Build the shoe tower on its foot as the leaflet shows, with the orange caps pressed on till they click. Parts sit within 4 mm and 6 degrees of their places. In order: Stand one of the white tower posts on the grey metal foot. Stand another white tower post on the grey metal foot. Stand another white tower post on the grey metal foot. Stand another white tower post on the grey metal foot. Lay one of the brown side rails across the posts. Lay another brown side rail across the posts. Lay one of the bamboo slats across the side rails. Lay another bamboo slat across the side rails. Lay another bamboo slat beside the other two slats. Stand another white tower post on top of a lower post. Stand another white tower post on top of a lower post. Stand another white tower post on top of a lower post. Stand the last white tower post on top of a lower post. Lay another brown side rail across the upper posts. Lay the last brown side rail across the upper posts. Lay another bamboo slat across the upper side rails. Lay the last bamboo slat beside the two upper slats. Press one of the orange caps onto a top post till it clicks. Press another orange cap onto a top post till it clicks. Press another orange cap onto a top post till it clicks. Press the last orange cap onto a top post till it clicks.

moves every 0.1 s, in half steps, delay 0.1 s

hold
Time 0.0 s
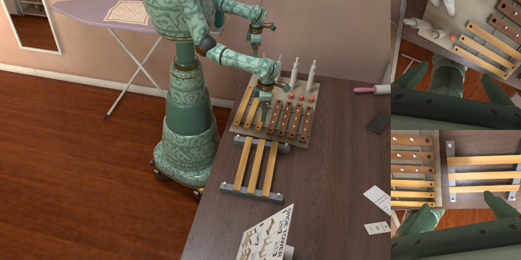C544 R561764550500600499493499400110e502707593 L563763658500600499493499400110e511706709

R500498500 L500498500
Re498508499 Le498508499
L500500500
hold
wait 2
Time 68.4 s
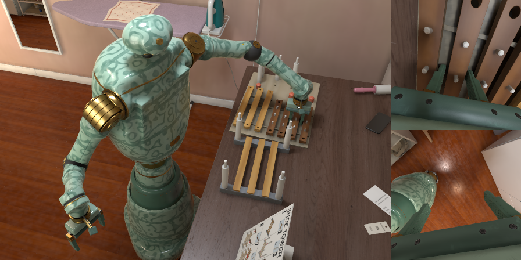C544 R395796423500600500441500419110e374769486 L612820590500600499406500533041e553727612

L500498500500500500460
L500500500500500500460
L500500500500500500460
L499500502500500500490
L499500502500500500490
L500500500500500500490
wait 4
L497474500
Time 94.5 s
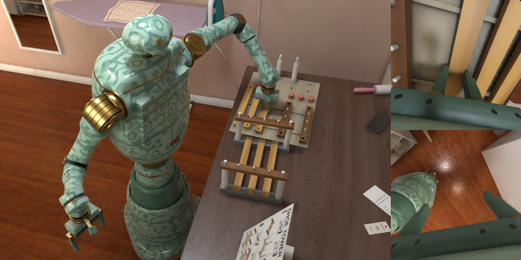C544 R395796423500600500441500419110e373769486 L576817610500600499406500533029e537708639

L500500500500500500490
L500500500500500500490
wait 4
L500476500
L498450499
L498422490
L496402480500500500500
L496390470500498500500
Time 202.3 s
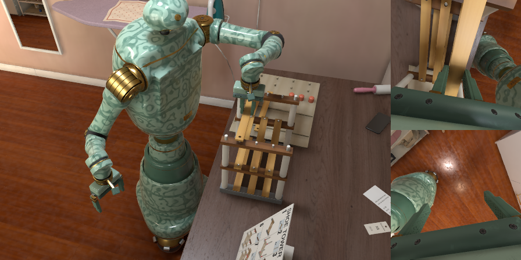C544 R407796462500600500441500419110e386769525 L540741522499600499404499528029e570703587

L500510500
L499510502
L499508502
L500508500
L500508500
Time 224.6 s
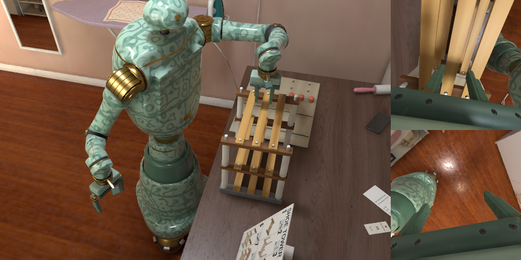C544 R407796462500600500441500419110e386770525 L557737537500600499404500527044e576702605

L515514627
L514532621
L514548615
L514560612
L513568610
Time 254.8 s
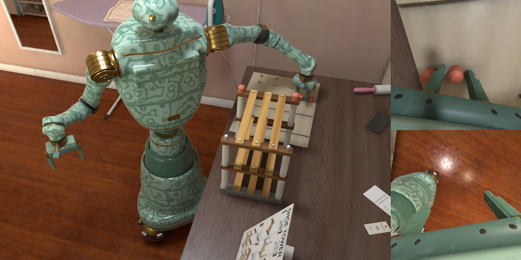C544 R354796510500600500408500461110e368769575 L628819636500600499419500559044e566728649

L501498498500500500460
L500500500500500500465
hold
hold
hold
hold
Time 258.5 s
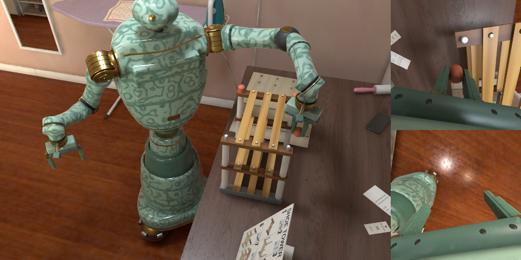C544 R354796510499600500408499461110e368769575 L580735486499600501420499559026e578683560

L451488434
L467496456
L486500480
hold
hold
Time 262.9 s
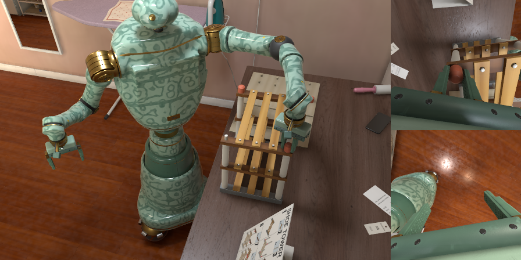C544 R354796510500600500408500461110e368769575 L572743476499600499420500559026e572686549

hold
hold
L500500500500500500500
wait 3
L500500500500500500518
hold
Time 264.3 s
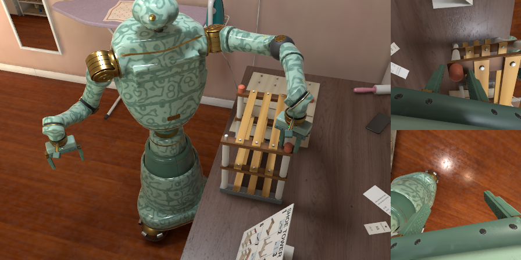C544 R354796510500600500408500461110e368769575 L572741476499600499420500559044e571685550

L555478574
L568506596
L571526607503500500500
L570532608
L566534610
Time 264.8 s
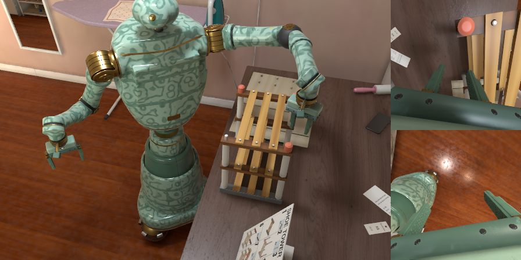C544 R354796510500600500408500461110e368769575 L586738496500600499419500559044e583685569

L566534613e527524606
L565534615
L562536615
L559536618
L557534618
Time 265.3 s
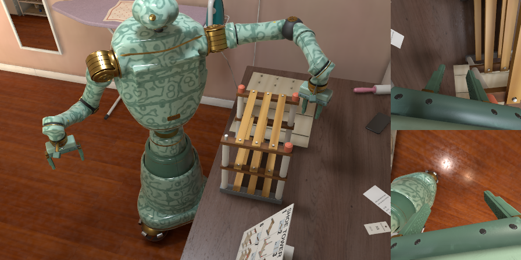C544 R354796510500600500408500461110e368769575 L604747526500600499419500559044e590693598

L555538617
L552546614
L548554613
L543560609
L542564608
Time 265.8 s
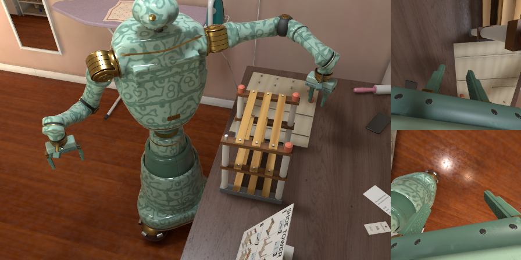C544 R354796510500600500408500461110e368769575 L618759557499600499420500559044e587703623

L539566608e470528559
L536564608e471530552
L535564610e469530548
L532566610
L532566610
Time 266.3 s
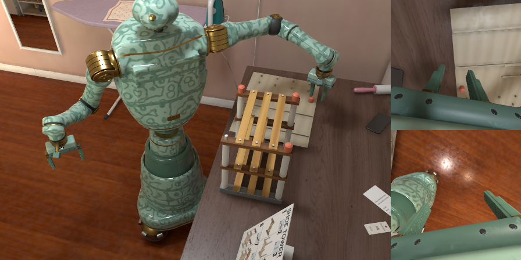C544 R354796510500600500408500461110e368769575 L628775584499600500420500559044e579711638

L531566611
L528564611e486524517
L525562609e488526511
L523560602501500498500e494526500
L519552588e497526495
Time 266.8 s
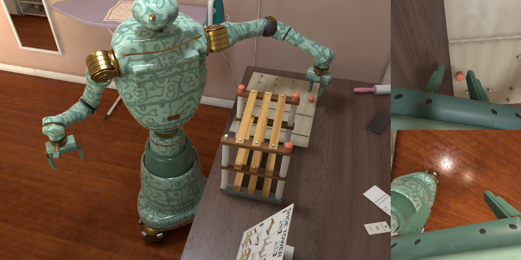C544 R354796510500600500408500461110e368769575 L637795617499600499420500559044e574716644

L516536564
L510522540
L504508517
L502502504
hold
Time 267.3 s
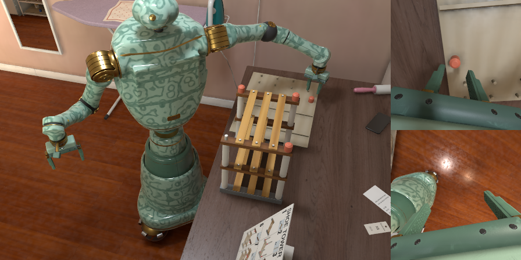C544 R354796510500600500408500461110e368769575 L640804633500600500420500559044e574721643

L501498498
L501504498
L503520500e499526489
L503534497e493560481
L501540496e490564475
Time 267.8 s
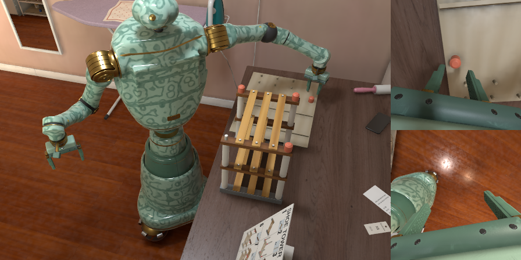C544 R354796510500600500408500461110e368769575 L641806633500600500420500559044e574724641

L500538497e493552475
L498532499500500500500e495540475
L498530499e497532476
L501528498e500524476
L500524500e501520480
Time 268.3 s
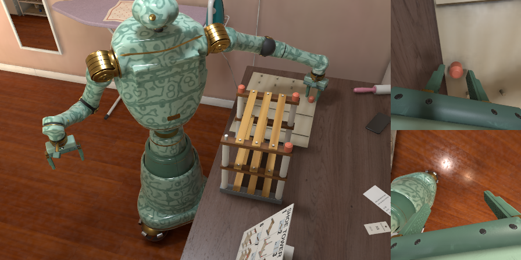C544 R354796510500600500408500461110e368769575 L641816632500600500420500559044e572737634

L500510500
hold
L500500500
hold
hold
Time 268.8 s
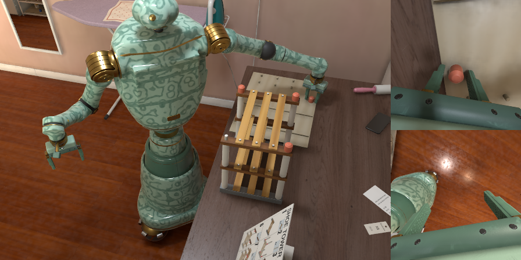C544 R354796510500600500408500461110e368769575 L641819632500600500419500559044e573740632

L500498500498500499460
L500498500498500499460
L500500500500500500460
L500500500502500501490
L500500500500500500490
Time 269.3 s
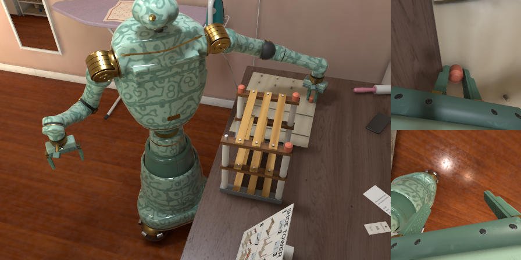C544 R354796510500600500408500461110e368769575 L641819632500600499419501559026e572740632

L500500500500500500490
hold
hold
hold
hold
L498476499
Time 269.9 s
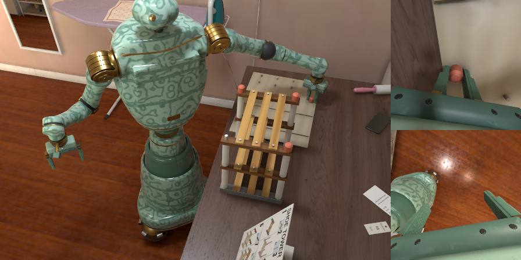C544 R354796510500600500408500461110e368769575 L641819632500600500419500559026e573739632

L495448496
L479426479
L459414456
L443412437499500502500e464476559
L434416427e469480545
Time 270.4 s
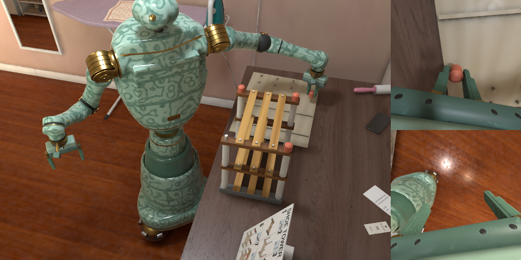C544 R354796510500600500408499461110e368769575 L636804627501600500419501559026e567734644

L431420421
L429420420
L432418420e501462517
L432418420e509462508
L430420418e518456500
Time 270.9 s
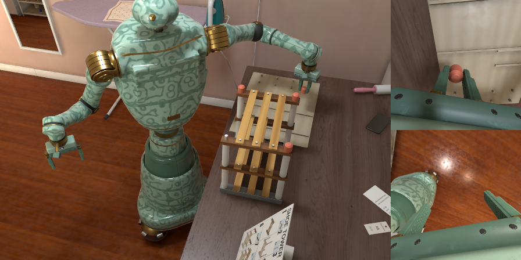C544 R354796510500600500408499461110e368769575 L618782606501600500420501559026e562726654

L429420420e526454491
L430418418
L430418418499500502500
L430418418e543454463
L432420420e548460451
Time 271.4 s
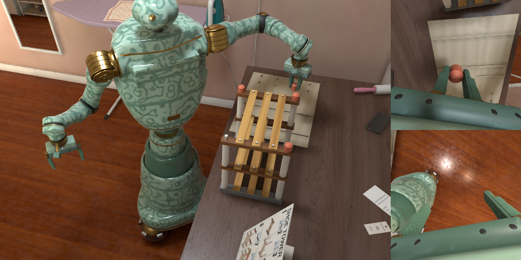C544 R354796510500600500408499461110e368769575 L599760585501600499420501559026e569713651

L432420420e552460440
Re503502500 L430420418e552462428
L426428414e550466411
L421440411
L418460405
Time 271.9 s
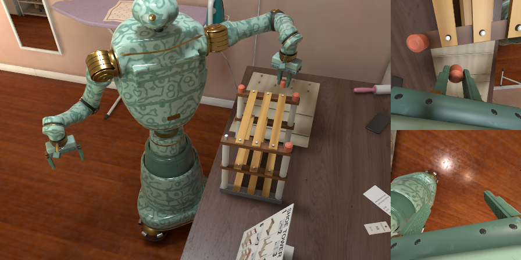C544 R354796510500600500408500461110e369770575 L580739563500600500420500559026e582703633

L415482400
L412492397
L412494397
L412494397
L411494399
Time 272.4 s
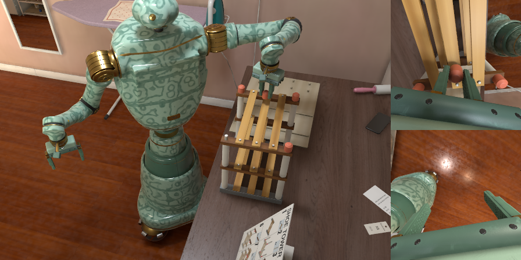C544 R354796510499600500408499461110e369769575 L557734537500600501420500559026e590695599

L412494397
L412494397
L412494397
L412494400
L417496404496500502500
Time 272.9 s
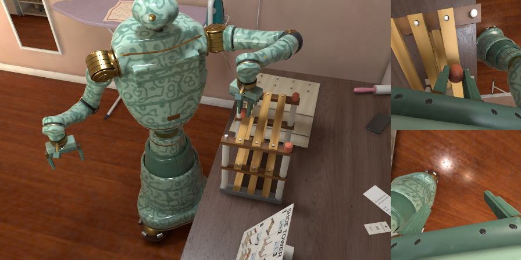C544 R354796510499600500408499461110e369769575 L533733510500600501420499559026e581689563

L424496413
L443496432
L463498454
L480498477
hold
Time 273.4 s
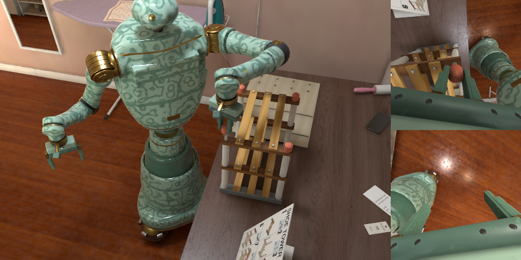C544 R354796510500600500408500461110e369769575 L516732490499600500420499560026e565687542

hold
hold
hold
L503502503
L506506505e504510501
L506508505e506512502
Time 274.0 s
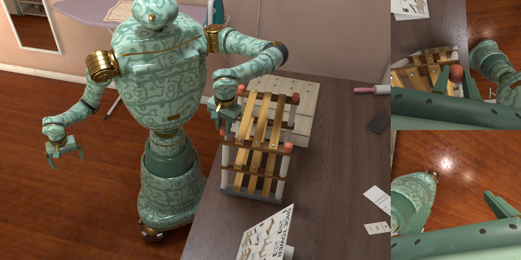C544 R354796510500600500408500461110e369769575 L515732489499600499420500559026e565687542

L506506505e504510501
L505506507e506502505
L505506507e505502504
L506504505501500498500e505504504
L505508507
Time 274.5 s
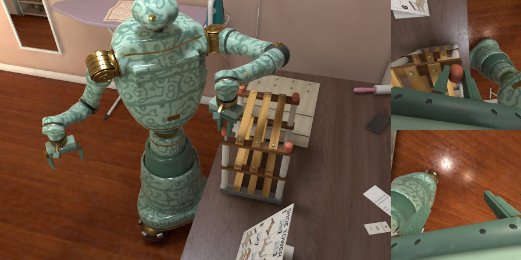C544 R354796510500600500408500461110e368769575 L517734490499600499420500559026e567689543

L505508507
L506508505
L503508503
L500508503
L499510502
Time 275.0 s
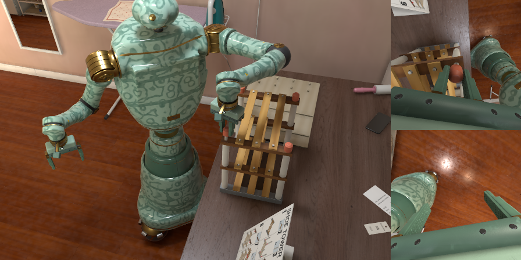C544 R354796510500600500408500461110e368769575 L518737491500600500420500559026e568691544

L500510500
L500510500
L502510501
L502510501
L499510502
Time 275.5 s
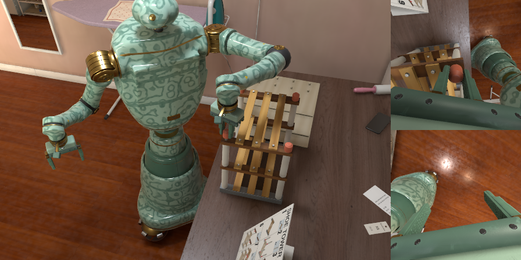C544 R354796510500600500408500461110e368769575 L518740492500600500420500559026e568693544

L499510502
L500508500
L500508500
L500510500
hold
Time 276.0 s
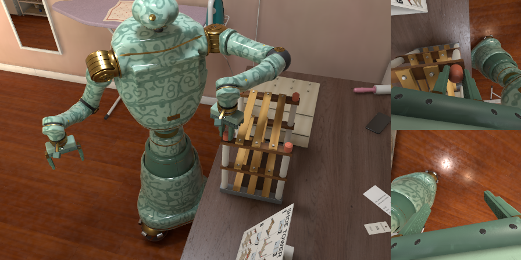C544 R354796510500600500408500461110e368769575 L518742492500600500420500559026e568695544

L500500500
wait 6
L502504501
L502510501
L502514501
L500518500
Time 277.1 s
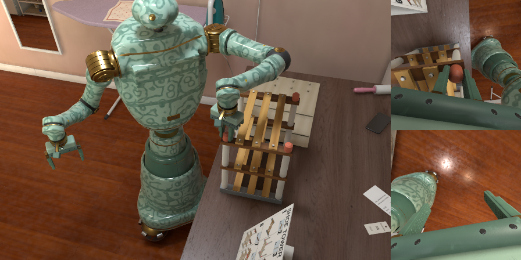C544 R354796510500600500408500461110e368769575 L518743492500600500420500559026e568695544

L500522500
L503522500
hold
hold
L503514500
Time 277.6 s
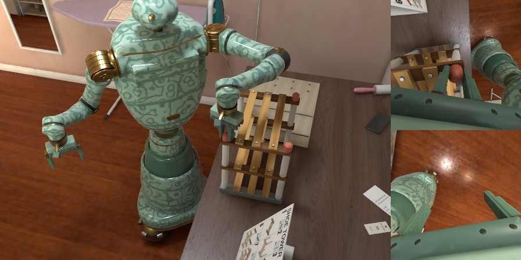C544 R354796510500600500408500461110e368770575 L518743492500600499420500560026e568696544

L502506501
L502504501
hold
hold
L500500500500500500500
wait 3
L500500500500500500518
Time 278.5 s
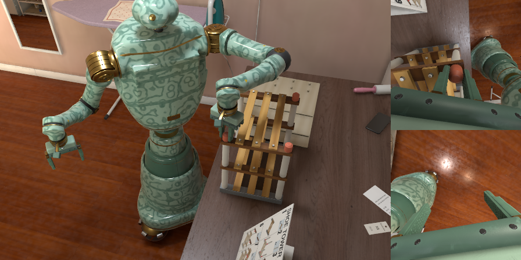C544 R354796510500600500408500461110e368769575 L518743492500600500420500560026e568695544

hold
hold
hold
L500492503
L500474503
L495454506
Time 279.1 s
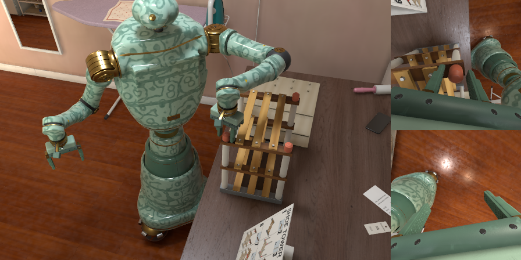C544 R354796510500600500408500461110e368769575 L518743492500600500420500560044e568695544

L483438520
L467436538
L450452557
L441468568502500501500
L440476569
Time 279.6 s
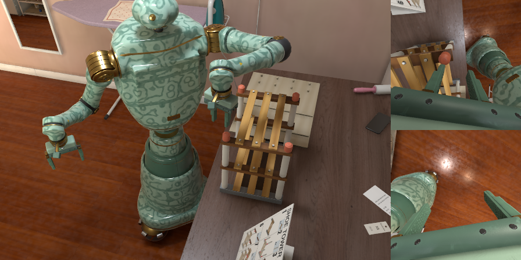C544 R354796510500600500408500461110e368769575 L511729499500600499420500560044e567683545

L445480563e486472498
L458484548
L472490532
L487496515
hold
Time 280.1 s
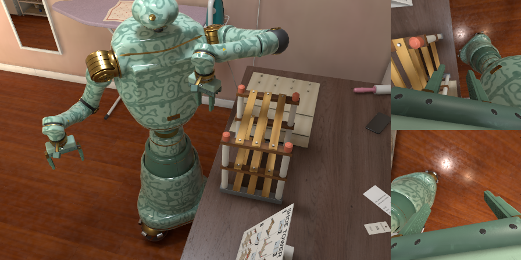C544 R354796510500600500408500461110e368769575 L499724514500600500420500559044e564675546

hold
hold
hold
hold
hold
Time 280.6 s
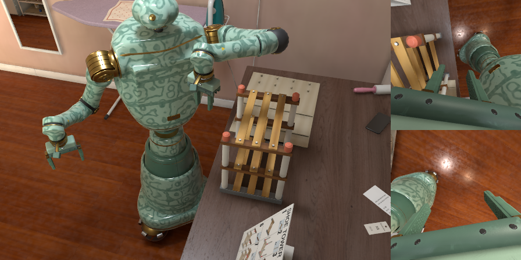C544 R354796510500600500408500461110e368769575 L498724514499600500420499559044e564675546

hold
hold
hold
